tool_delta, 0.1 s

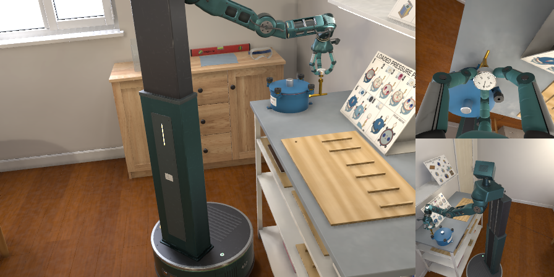R 478 624 1873, 0 100 0, -2 0 -100, 37, tips 0 -27 152, 24 14 152, -23 13 151. Base. Camera 782, -3 45 89, 100 8 0

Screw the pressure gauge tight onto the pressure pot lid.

R500500505500500499485t500513495i484488492m515490493 B500500500
